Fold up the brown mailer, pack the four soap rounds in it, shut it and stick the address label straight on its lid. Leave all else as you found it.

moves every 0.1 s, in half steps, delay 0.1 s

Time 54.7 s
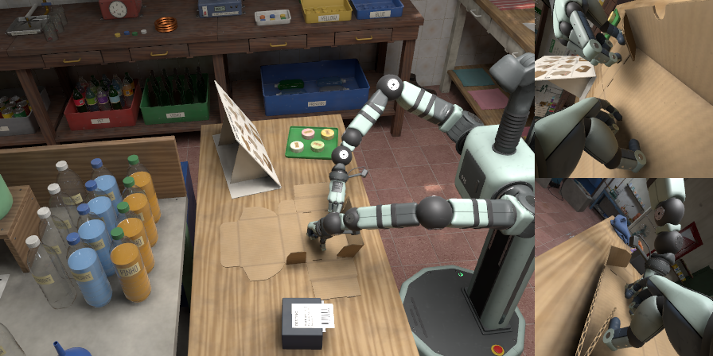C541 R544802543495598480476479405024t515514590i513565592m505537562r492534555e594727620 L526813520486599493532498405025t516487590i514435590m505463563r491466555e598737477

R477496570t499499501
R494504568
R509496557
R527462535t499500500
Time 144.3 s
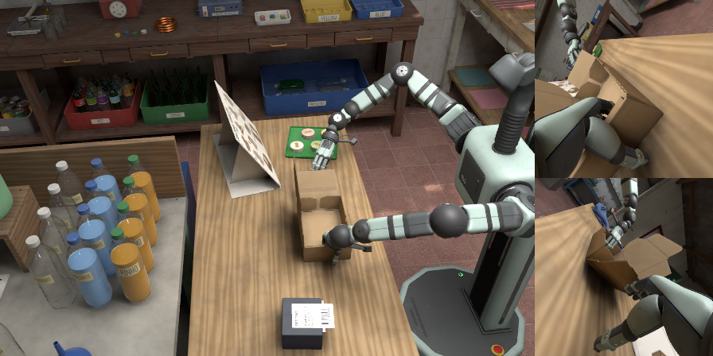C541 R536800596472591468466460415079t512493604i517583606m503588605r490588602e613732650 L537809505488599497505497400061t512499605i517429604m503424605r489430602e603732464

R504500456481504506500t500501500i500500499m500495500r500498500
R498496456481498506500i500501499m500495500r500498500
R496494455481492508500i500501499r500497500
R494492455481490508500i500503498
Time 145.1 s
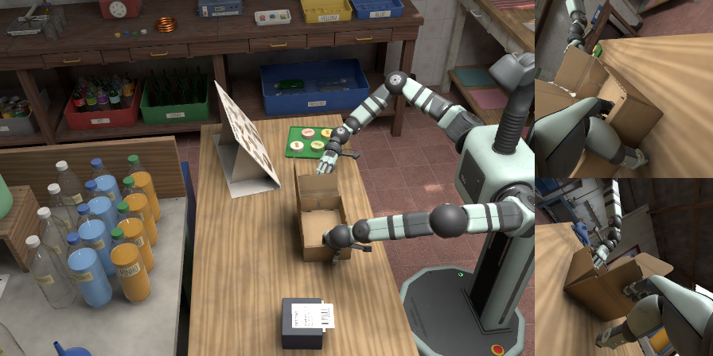C541 R536796577467575444476435427071t513497605i517579607m503582605r490583602e608741649 L537809505488599497505497400061t512499605i517429604m503424605r489430602e603732464

R491500465486486503500t501531498i500488502m500491500r500497500
R493504467488486503500t503537490i500479500m500487499r500496500
R495506469490486503500t502524491i500483498
R495504469496486502500t501505497i500494497m500496499
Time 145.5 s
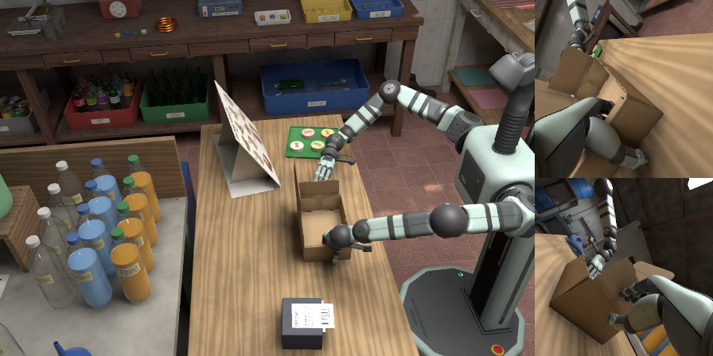C541 R535795569470568433485427433027t514530603i517567608m503571605r490579602e602748644 L537809505488599497505497400061t512499605i517429604m503424605r489430602e603732464

R495504469502486500500t499488504i501499498m500494501r500488500
R495504471508486499500t498476506i501506499m500497501r500487500
R497510472512486497500t498481505i501507501m500496501r500487500
R497512472516488497500t499485502i501513501m500502500r500497500
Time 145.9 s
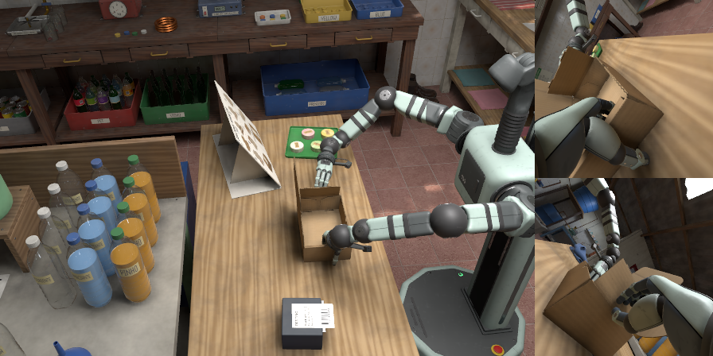C541 R534795564476567430492427432017t514529602i517554604m503563605r490569602e598750639 L537809505488599496506497400061t512499605i517429604m503424605r489430602e603732464

R497514472520490496500t499495501i501513503m500499500r500497500
R498514474520492496500t500495500i501518502m500503500r500502500
R498512484518494498500t500493500i501516500m500506500r500505500
Rt500493500i501509499m500508500r500507500
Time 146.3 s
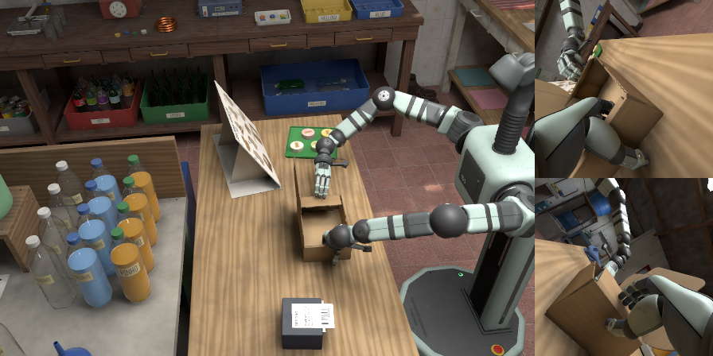C541 R534796559483576437497435424036t513516605i518567606m503563605r490564602e595747634 L537810505488599497505497400061t512500604i517429604m503424605r489430602e603732464

R498506498i500501500m500507500
Ri499495500m500505500
R498504500502500500500
hold
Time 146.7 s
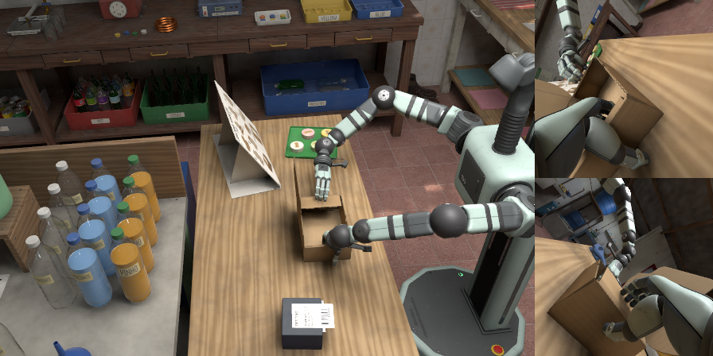C541 R534797558484578440497439421051t513509605i518574605m503572605r490570602e594745633 L537809505488599497506497400061t512499605i517429604m503424605r489430602e603732464

R498504500i500496501m500499501
R496506496510500499500m500498501
R497508492520498498500i500495500m500498500
R497508488526496498500i500495500m500498500
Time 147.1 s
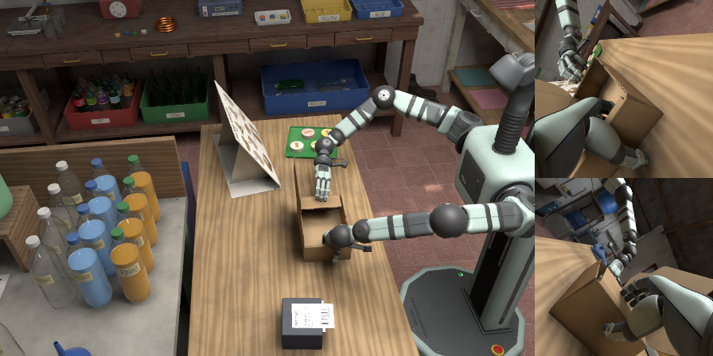C541 R534797558484580442498441419051t513509605i518573606m503572606r490571602e594744632 L537809505488599496506497400061t512499605i517429604m503424605r489430602e603732464

R497510486526496498500t500501500i500501500m500498500r500498500
R497512488528498501500t500503500i500499500m500499500r500496500
R499512492530498501500t500508500i500497500m500498500r500495500
R499512494530498499500
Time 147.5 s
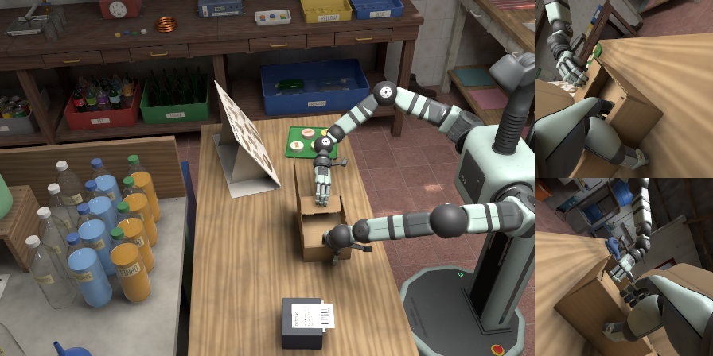C541 R533799556486590458500457409048t513509605i518571606m503570605r490569602e593736625 L537809505488599497505497400061t512499605i517429604m503424605r489430602e603732464

R498514496530498499500t500507499i500496499m500497499r500497500
R498516496530500499500t501506499i500495499m500497499r500496500
R498518498530500501500t501506499m500497500
R498518500524500500500i500496500m500497500r500497500
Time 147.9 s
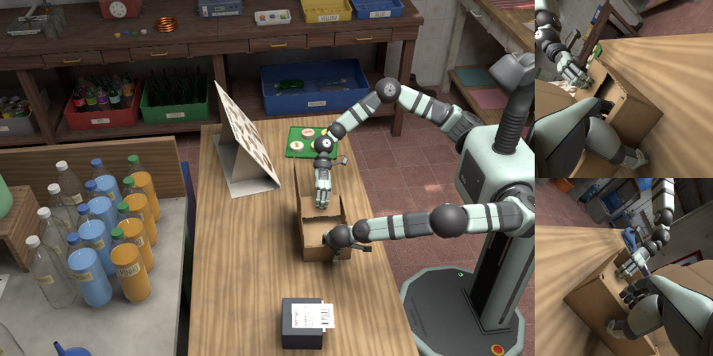C541 R533801556486597479500479402039t512515604i517566605m503567605r490564602e593728617 L537809505488599496505497400061t512499605i517429604m503424605r489430602e603732464

R500518502516500499500t500505500r500498500
R500516504509502507500t500505500i500497501m500497500r500498500
R501514506506504517500r500498500e508484503
R503512510504508526500t500505499i500496500m500497500r500497500e515476511
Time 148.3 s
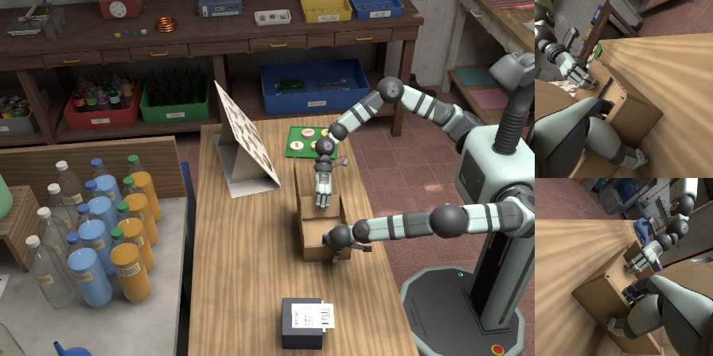C541 R533804557484598492500492400033t513518604i517564605m503564605r490561602e593724611 L537810505488599497505497400061t512499605i517429604m503424605r489430602e603732464

R503510512499510530500i500495499r500496500
R501508510493506528500t501504500m500497500r500498499
R497506508490502521500i500496500r500498499
R497504506488500517500t500504500i500496500m500497500r500498499
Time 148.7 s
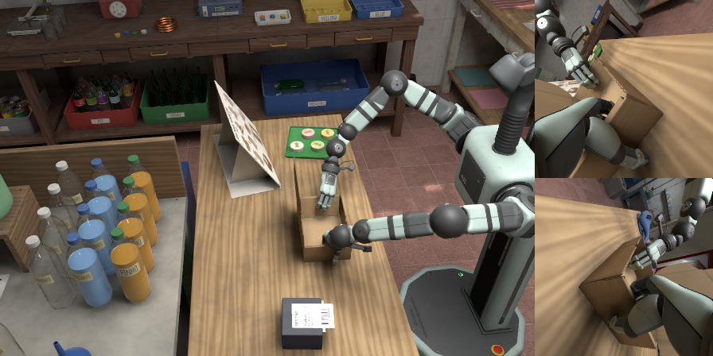C541 R534805559464593493497491400026t513523603i517561605m503562605r490559603e596719614 L537810505488599497505497400061t512499605i517428604m503423605r489430602e603732464

R497504506489498515500t500505499i500494500m500497500r500499500
R497504506489498515500t500506498i500493499m500496499
R495504506489498515500t501507498i500493499m500495499r500499500
R496504504t501507498i500492498m500495499r500498500
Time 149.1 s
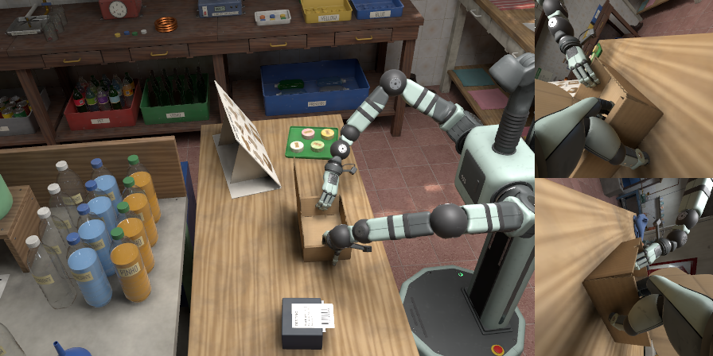C541 R533806559454588485500483401020t513526603i518559605m503559605r490559602e597721619 L537810505488599497505497400061t512499605i517429604m503423605r489430602e603732464

R496502502496500504500t501508498
R496502502t501509498i499491498m500495499
Rt501510497i499491498r500497499
Rt501512496i499490497m500494498
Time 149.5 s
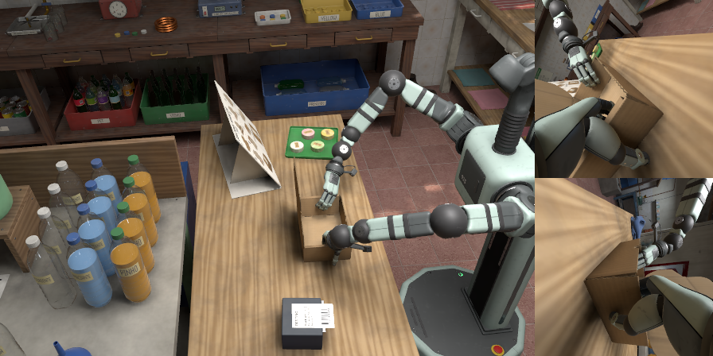C541 R533806559450585482501480402018t513527603i518558605m503558605r490558602e596723620 L537810505488599497505497400061t512499605i517429604m503424605r489430602e603732464

Rt501513496i500489498
Rt501514495i500489497m500494498
hold
Rt502516495i499487497m501493498
Rt502517494
Rt502519493i499486496m500492497
hold
R496506502t502521492i499485495r500497499
R496518502t502522491i499484495m501491497
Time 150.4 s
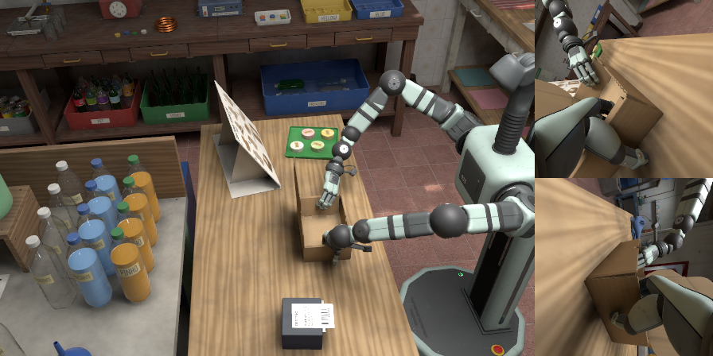C541 R533806559450585482501480402016t513528603i518557605m503557605r490557602e596723621 L537810505488599497506497400061t512499605i517429604m503423605r489430602e603732464

R496534502
R498546504t503518493i500487496m501493498r500498500
R498552504t503516494i501488496m500494498
Rt503514495i501489497r500498500 L502536498
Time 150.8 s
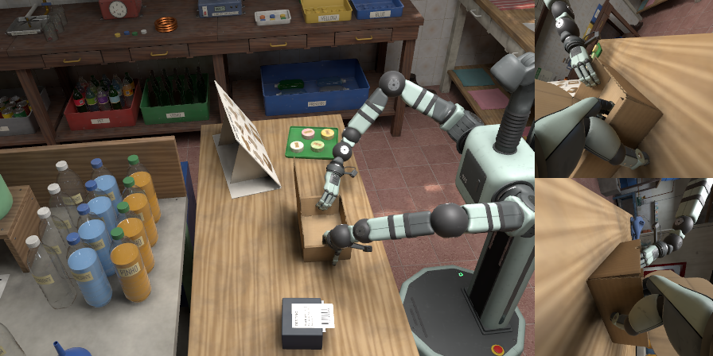C541 R534807559448583481502479402016t511528603i516557605m503557605r489557602e596724621 L538809505488599496506497400061t512499605i517428604m503423605r489430602e603732465

Rt504512497i501489498m500494499
R495540506t505512497i500490498 L502538498
R495540506t505511498
R495538506i500490498r501498499
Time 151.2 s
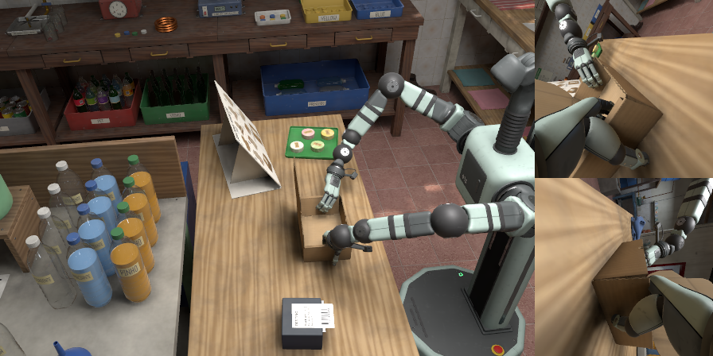C541 R534809559448583481502478402020t508526603i517559605m503559605r489558602e595726621 L538810505488599496506497400061t512499605i517428604m503423605r489430602e603732465

R495538506t506511498
R495538508m501494498
Rr500499500
Rm501494499
Ri500491498
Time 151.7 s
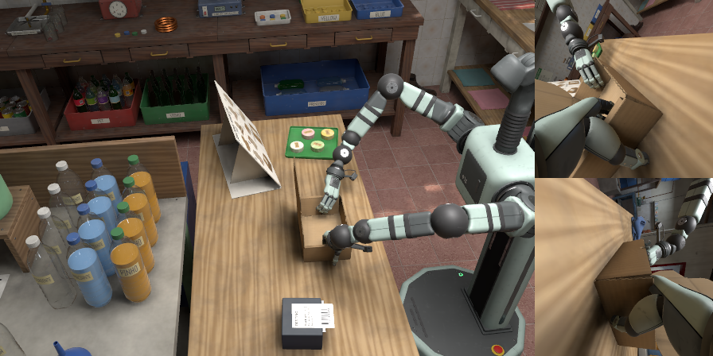C541 R534809559449584480502478402021t508525604i517559605m503559605r489559602e595726620 L538810505488599497506497400061t512499605i517428604m503423605r489430602e603732464

R497534508t506515495i500488497m501493498r500498500
R499526508t507528488i500480494m501489496r500496499
R501516508t510539478i500473489m501485494r501494498
R505506509
R507498509500500496500m500484494
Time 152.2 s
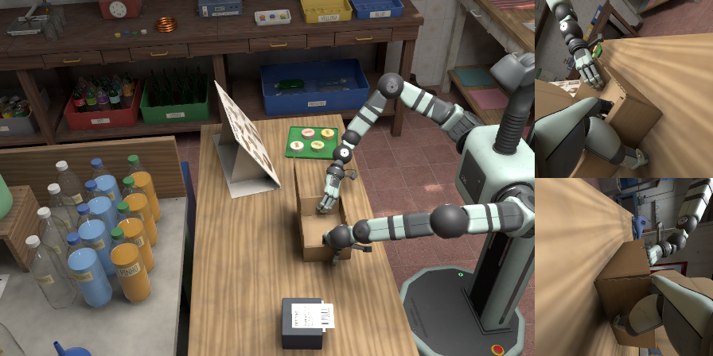C541 R534809559449584482501479402018t508527603i513558605m504558605r489558602e595726620 L538810505488599497505498400061t512499605i517428604m503423605r489430602e603732464

R505496507
Rt510536478i504479491m501489496r500496500 L504534496
Rt510538476i503481492m501490497
hold
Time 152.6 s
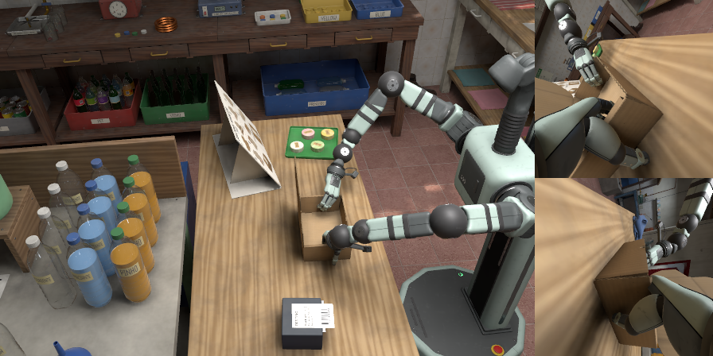C541 R534809560451585483500481402009t508529603i514550603m503552604r490554601e596724620 L537810506488599497505498400061t512499605i517428604m504423605r489430602e603732464

Rt509538476m500490496r500496499
Ri493486494r500496499
hold
Rt507535479i494490495m500495497
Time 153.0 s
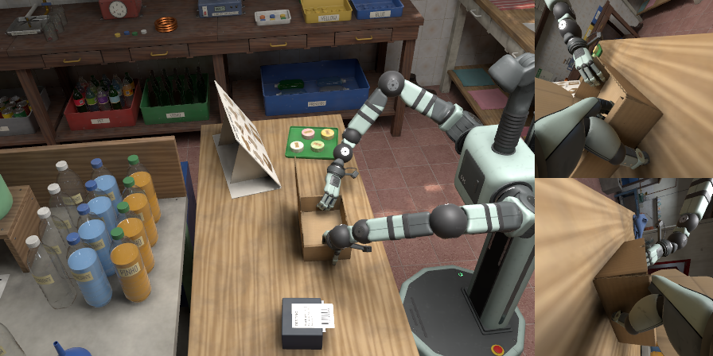C541 R534809560450585484499481402005t509530603i520547603m503549604r490551601e596723620 L537810506488599497505498400061t512499605i517428604m504423605r489430602e603732464

R502506500492496501500t507529485i498492496m501497498r500498500
R500514500486496503500t506523489i500496498m501499499r500499500
R500522502484496502500t506520492i500498500m501500500
R500530502486496501500t505518493i500501501m500501501
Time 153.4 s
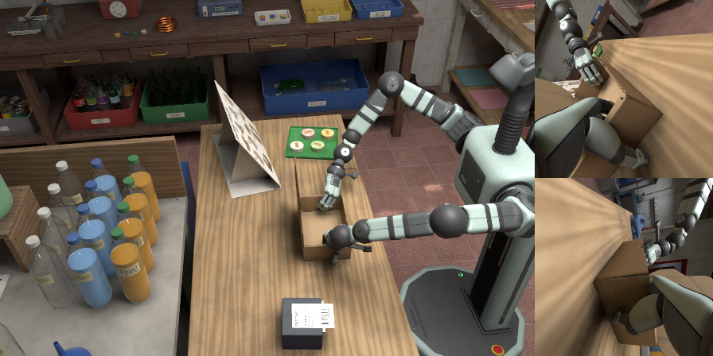C541 R534809560450585481499478403007t508528603i517546603m504549603r490551601e596725621 L538810506488599497505497400061t512499605i517428604m503423605r489430602e603732464

R498536504t506517494i500498499m500499500
R498538504t506516495m499500500 L500536496
R499540506t506516496i500499500 L500538496
R499542506t506515496i500501500m500501500
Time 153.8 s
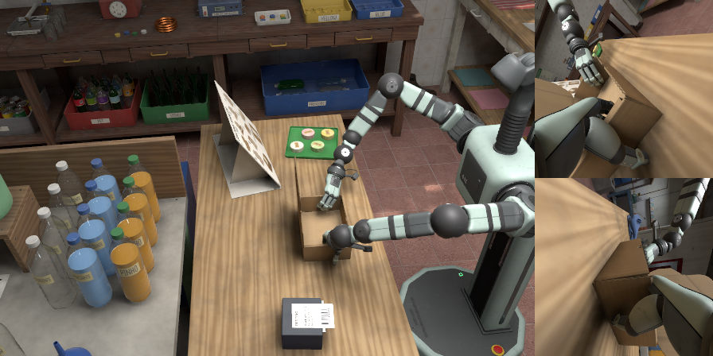C541 R535809559450584479498475403008t508526604i518545603m503549604r490551601e595727622 L538810506488599497506497400061t512499605i517428604m503423605r489430602e603732465

Rr500501501
R497544506t506515496i500501500
hold
Rt506514496r500499500
R492506501500500500500
hold
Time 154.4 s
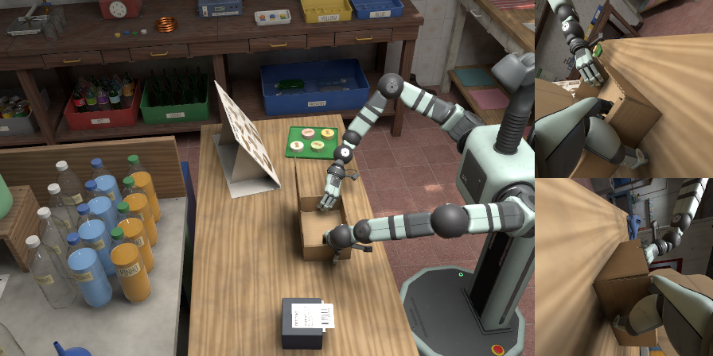C541 R535809559451584479499475403010t507525604i517546603m504550604r490551602e595727622 L538810506488599497506497400061t512499605i516428604m503423605r489430602e603733465

Rt506513497r500499500
hold
hold
R498512498494496501500
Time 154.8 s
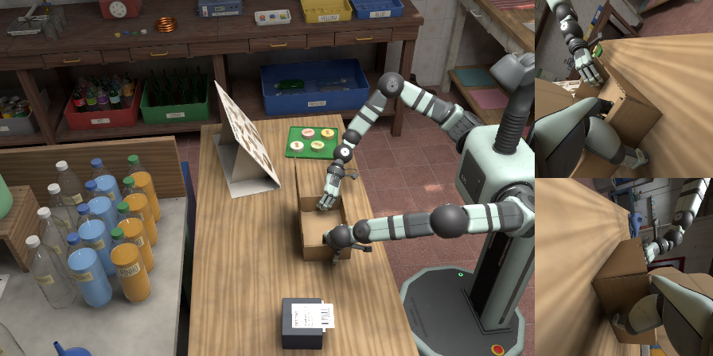C541 R534809559451585481497477403009t510526604i518547603m504550604r490551602e595726621 L538810506488599497505498400061t512499605i517428604m503423605r489430602e603732464

R498520502490492501500r500498499
R498526504488490503500
R498528504r500499500
hold
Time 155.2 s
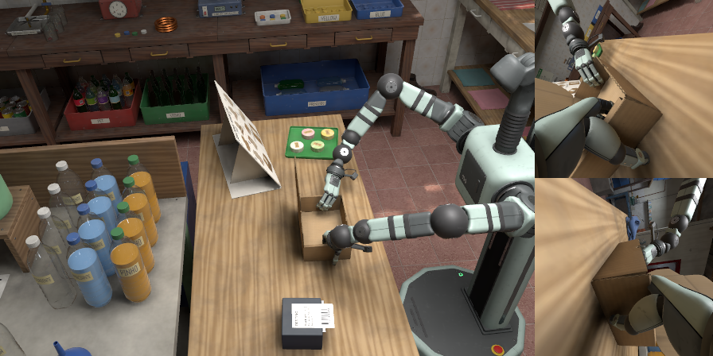C541 R534809559450583476500473404011t510525605i518547603m504550604r490550601e595728623 L538810506488599497505498400061t512499605i517428604m503423605r489430602e603732464

hold
R498532504r500499500
R498536504
R498538504
R497542506r500499500
hold
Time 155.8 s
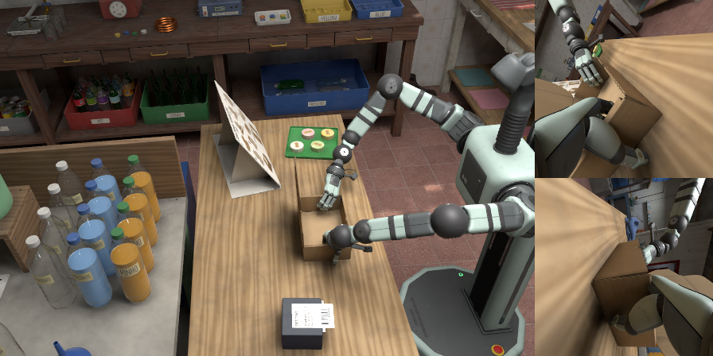C541 R534809559450583476500472404011t509524605i518547603m504550604r490549602e595728623 L538810506488599497506498400061t512499605i517428604m503423605r489430602e603732464

R495542506
R495544506r500499500
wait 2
Rr500498499
R495544508 L500540496
hold
Rr500499500
R497540508t506522493i500496499m500498500r500498499
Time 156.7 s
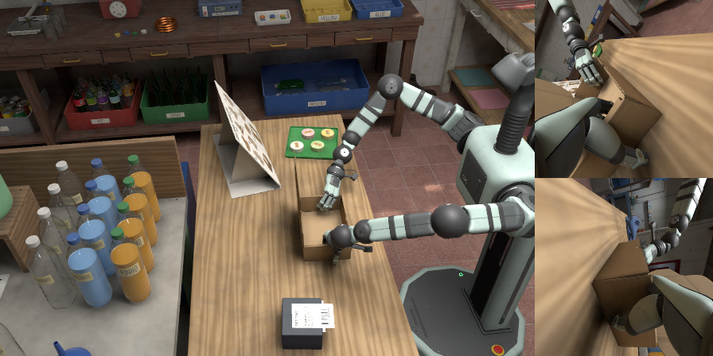C541 R534809559450584477500473404011t508524604i518547603m504550604r489548602e595728622 L538810505488599497506498400061t512499605i516428604m503423605r489430602e603733465

R503524508498496498500t508535483i499489495m500494497r501496499
R507508509502498496500t510543475i499484492m500491496r501494498
R507502507504498498500
R510498505504496500500t511540475i500483491m500492496r501492497 L503538494
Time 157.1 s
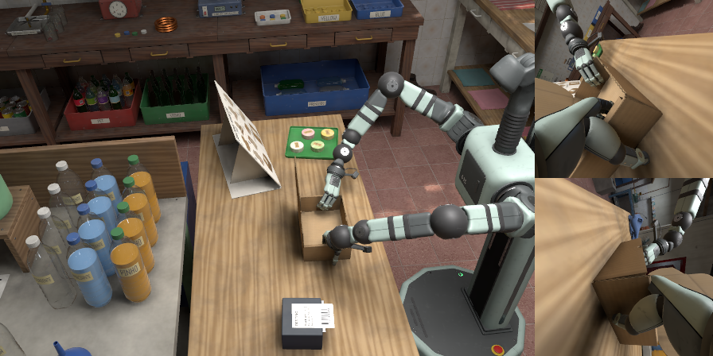C541 R535809560453586482497478403004t508529603i517544602m503547603r490549603e596725621 L537810506488599498505498400061t513499605i517428604m504423605r489430602e603732464

R508494505504496502500i499483491m501491496 L503536494
R506492505504496502500t510539476 L503534494
R504490504506498503500i499482490
R502490504506498503500t509538476i499481489
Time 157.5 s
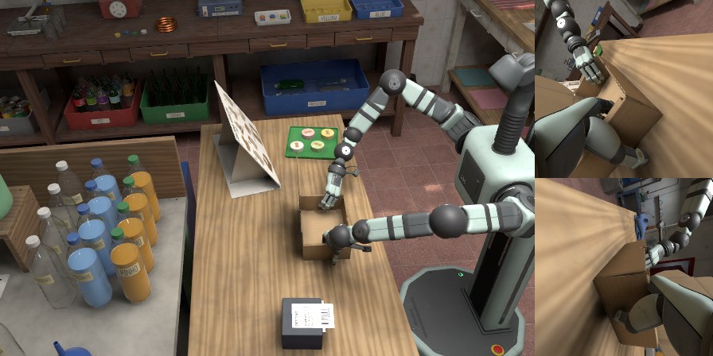C541 R536809561453587487498484401003t509530603i518545603m504547603r490549603e597722619 L537810506488599497505498400061t512499605i518427604m504422605r489430602e603732464

hold
hold
hold
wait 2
R498496502t506534480i499484491m499492496
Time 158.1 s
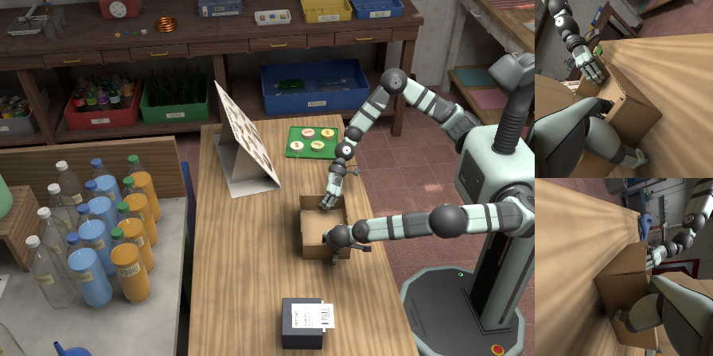C541 R536809561453588489499487401003t510531603i517546603m505547603r490548602e597720618 L537810506488599497505498400062t512499605i518427604m504422605r489430602e603732464

R498504502t505527486i499488494m499494497r500494497
R498514500t504522491i499491496m499496498r500495498
R496524500t503519493i500493497m500497499r500496498
R496532502500500500500t503517494m500498499
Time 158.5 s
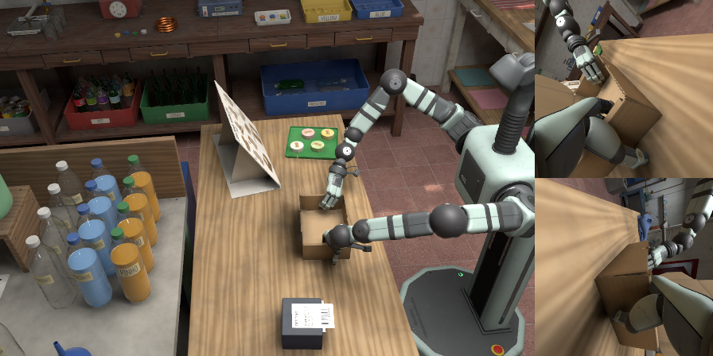C541 R537809561452587488499486401004t509529604i516545603m503547603r489548602e597721618 L538810506488599497505498400062t512499605i517427604m503422605r489430602e603732464

R496536502t506517494i500497499m500499500r500498499 L503536494
R496538502t506516494m500500501 L501538494
R496538504t506515495i500498499
R496540504t506514496i500498500
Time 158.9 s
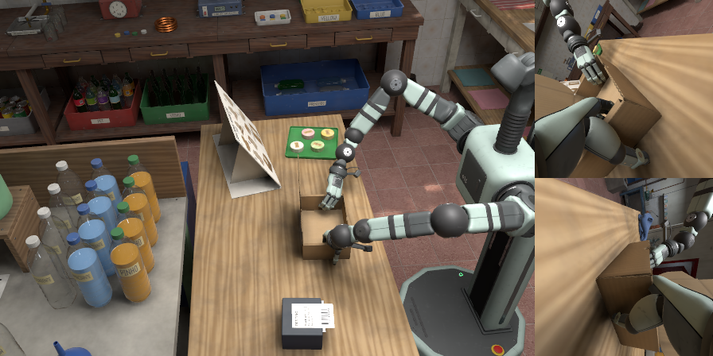C541 R536810561452587489498487401005t508529604i517546603m503548604r489548602e596721617 L538810506488599497505497400062t512499605i517427604m503422605r489430602e603732465

Rr501499500
R496540502t506513496
R496540502i500498499
R496542502
Rm500500499
hold
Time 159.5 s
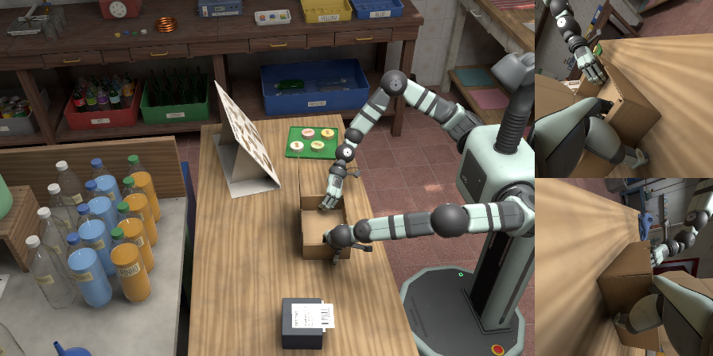C541 R536810561452587489498487401005t508528604i517546604m503548604r490548602e596722617 L538810506488599497506498400062t512499605i517427604m503422605r489430602e603733465

hold
R500530504500500498500 L501534492
R504520504 L499526494
R506510505500498498500r500498499 L499512494
R508502505500498498500t506512497 L501492494492498499500
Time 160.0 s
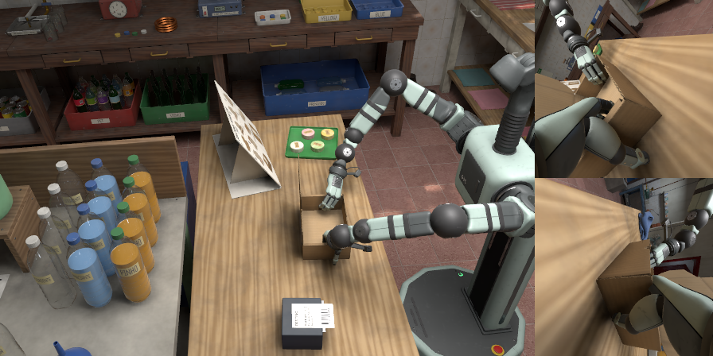C541 R537810561454588490497488401005t508529603i517546604m503548604r490549602e596721617 L538809506489599497505497400062t512499605i517426604m503422605r489430602e603732464

R508500503 L498456498496500502500i500499501r500497500
L498418502502502502500i500498501r500493500
L502402500506500503500r500493500
R506500501498500500500 L505410488508494503500i500499500
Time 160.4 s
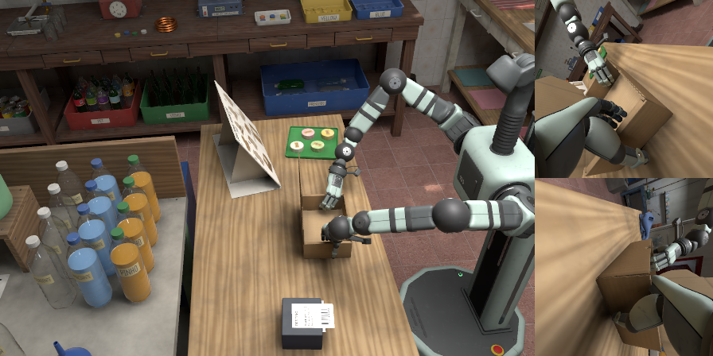C541 R537810562455589491498488401005t508530604i517547604m503549604r490549602e598719617 L537798506489599497505497400062t512498605i518424606m503423605r489426602e605727464

Rt505510497 L509430471510486503500t500497500i500502500m500501500
R502502498t504510497 L512446453510478501500t500500499i500500499
L516458441512472501500t500498500i500501500
L518466433514466503500t500501500i500499500
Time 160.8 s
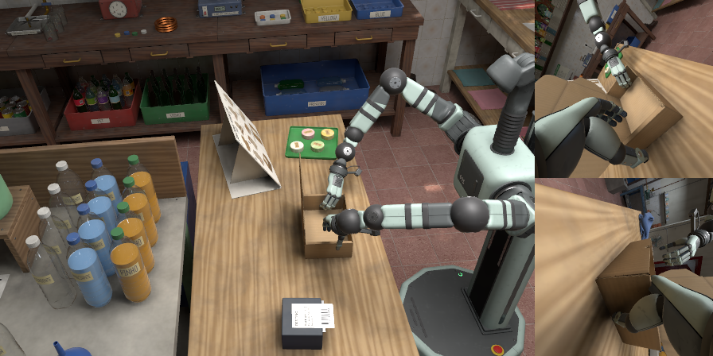C541 R538810562455589491497488401005t508530604i517547604m503549604r490549602e598719618 L538784499487599502517505402060t513497604i518425605m503424605r489423602e613720458

L521470430514464503500
L520470432514466503500r500501500e554504439
L520470432512466503500e554508443
L520470432512464501500
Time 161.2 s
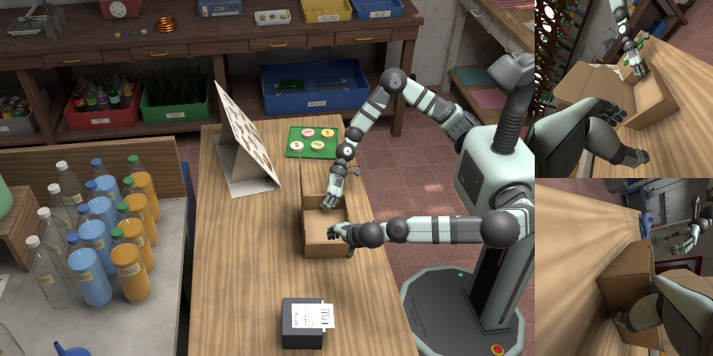C541 R538810562455589491497488401005t508530604i517547604m503549604r490549602e598719618 L542777484483598509541516410061t512498605i518424605m503424605r489423602e625718444

L522470434514466501500
L520472438514468503500
L514482461508480503500
hold
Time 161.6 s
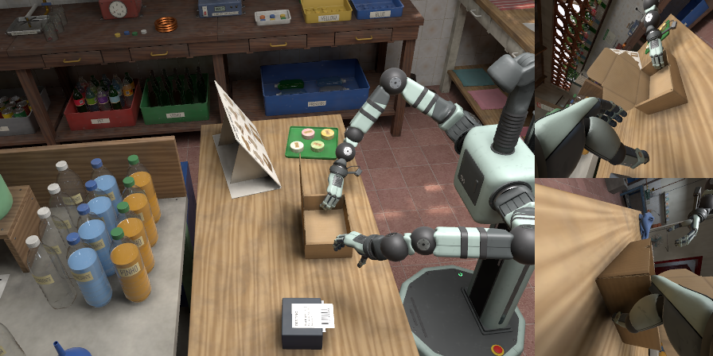C541 R538810562455589491497488401005t508530604i517547604m503549604r490549602e597719618 L546771471478597514561525425061t512498605i518424605m503424605r489424602e638720433

L500498502
hold
hold
Rt504510497
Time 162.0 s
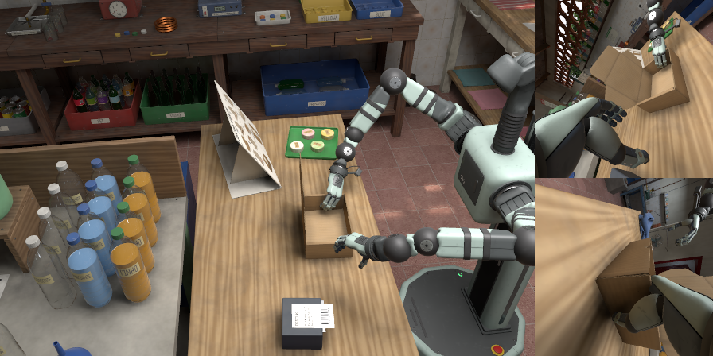C541 R538810561455589490498488401005t508530604i517547604m503549604r490549602e597719618 L546771470478597514562525425061t512498605i518424605m503424605r489424602e639720432

L504498500
L506496501
Rt503510497
hold
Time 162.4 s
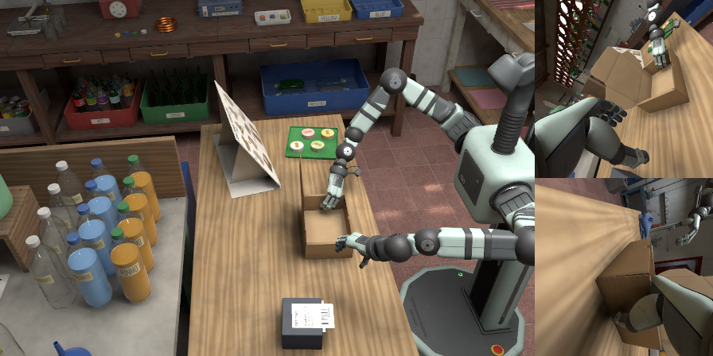C541 R538810561455589491497488401005t508530604i517547604m503549604r490549602e597719618 L547770470478597514562525425061t512498605i518424605m503424605r489424602e640720432

L502500500
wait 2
R498500502500496500500
R492500501500492500500
R490500501498490500500
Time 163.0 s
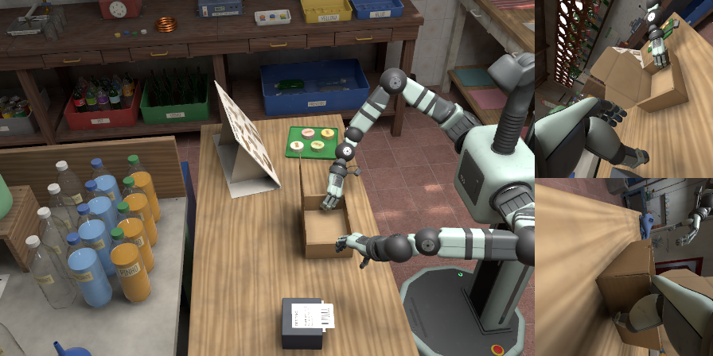C541 R537810562455589490499489401005t508530604i517547604m503549604r490549602e597719618 L547770470478597514562525425061t512498605i518424605m503424605r489424602e640720432

R490498503498492500500
R490498503500492500500r500498499
R492498501500490502500t503508498i500497499
R496498500t503510497
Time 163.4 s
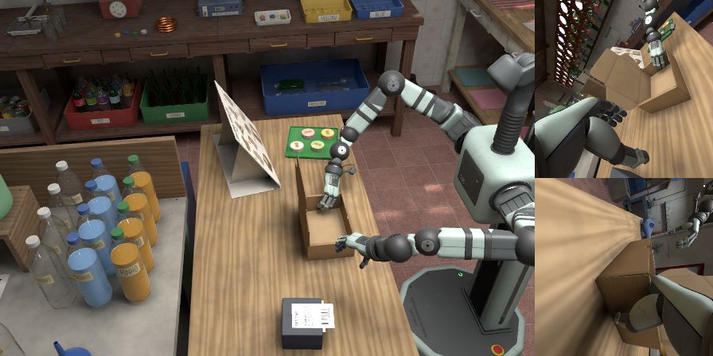C541 R535810562456589487506489401005t508530604i517547604m503549604r489550602e596721617 L547771470478597514562525425061t512498605i518424605m503424605r489424602e640720432

Ri500496499
Rt503511497m501497500
hold
Ri499495498
hold
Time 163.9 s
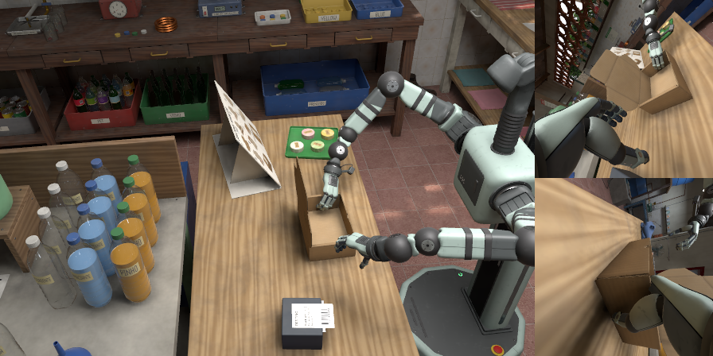C541 R534810561456589486508489401005t508530604i518547604m504549605r489550602e596722617 L547770470478597514562525425061t512498605i518424605m503424605r489424602e640720432

R504498502
hold
Rt503510497i500497499
Rt503508498i500498499m500499499
hold
Rr500498500
Rt501504499i500499500r500499500
Rt500501500i500499500m500499500r500499500
Rt500499500i500501500m500501500r500500499
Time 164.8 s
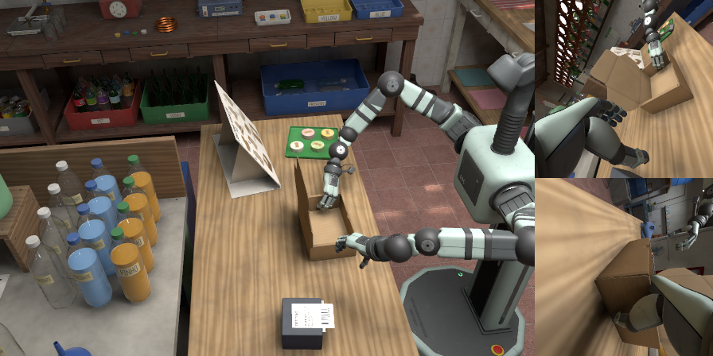C541 R534810562456589486508488401007t508529604i517548604m504549605r489550603e596722617 L547771470478597514562525425061t512498605i518424605m503424605r489424602e640720432

Rr500501499
Rt500499500i500501500m500502500r500502500
Ri500501500
Rt500498500i500503500m500502500r500503500
Rt502494499i500507500m500506500r500506500
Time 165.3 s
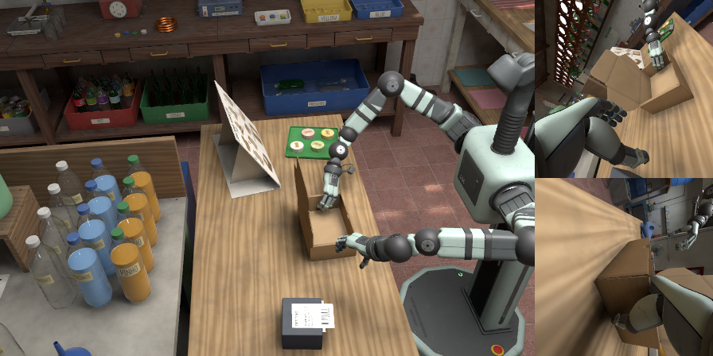C541 R534810562456588486508488401010t508527604i517549604m504551605r489552603e596722617 L547771470478597514562525425061t512498605i518424605m503424605r489424602e640720432

Rt503493500i500508501m500507501r500507500
Rt504494501
Rt503497501
Rt502499500i501502500
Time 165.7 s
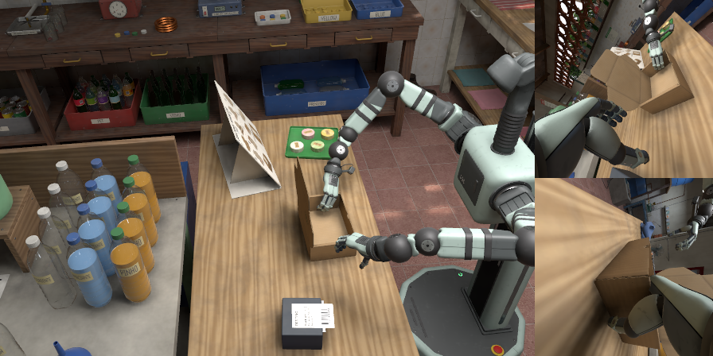C541 R535810562456588486508488401025t511520605i517557605m504558606r489559603e596722617 L547771470478597514562525425061t512498605i518424605m503424605r489424602e640720432

hold
R502498502
R502482502503500494500t501498500i500502500m499502500r500502500
R504450500507500485500t500497500i500503500m499504500r500503500
R502424500512500477500t500497500
R502416502514500475500t500496500i500504500m500505500r500504500
